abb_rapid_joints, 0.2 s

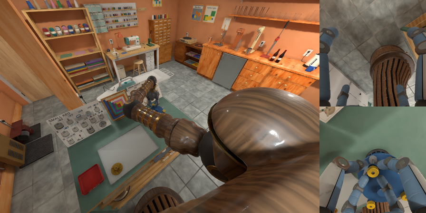R joints -17 70 91 67 -72 -81 112, 777 -457 1011, 0 0 -100, -97 -26 0, 38, tips 0 -29 179, 29 0 179, 0 29 179, -29 0 179. L joints 2 -48 51 121 35 -86 150, 49 563 867, 0 0 -100, 97 23 0, 195, tips 0 110 179, 110 0 179, 0 -110 179, -110 0 179. Torso joints 546. Base. Head -36 46. Camera 99 -47 1792, 56 -41 -72, -59 -81 0
T_ROB_R: MoveAbsJ [-16.6,70.2,91.5,67.4,-71.7,-81.2,112.5], vmax, fine, tool0;
T_ROB_R: g_MoveTo 37.7;
T_ROB_R: Set_thumb [0.0,-28.7,179.2];
T_ROB_R: Set_index [28.6,0.3,178.6];
T_ROB_R: Set_middle [-0.3,28.6,178.8];
T_ROB_R: Set_ring [-28.7,0.0,179.0];
T_ROB_L: MoveAbsJ [1.7,-48.3,50.7,121.4,35.4,-86.4,149.9], vmax, fine, tool0;
T_ROB_L: g_MoveTo 195.4;
T_ROB_L: Set_thumb [0.0,109.7,178.8];
T_ROB_L: Set_index [109.8,0.0,178.8];
T_ROB_L: Set_middle [0.0,-109.7,178.9];
T_ROB_L: Set_ring [-109.8,0.0,178.8];
Set_torso [546.1];
Set_base [0.0,0.0,0.0];
Set_head [-36.1,45.8];

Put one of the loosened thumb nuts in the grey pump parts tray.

T_ROB_R: MoveAbsJ [-16.5,71.4,93.4,67.1,-73.9,-79.7,136.2], vmax, fine, tool0;
T_ROB_R: Set_thumb [0.0,-28.2,179.2];
T_ROB_R: Set_index [28.5,0.3,178.7];
T_ROB_R: Set_middle [-0.3,28.5,178.8];
T_ROB_R: Set_ring [-28.6,0.1,179.0];
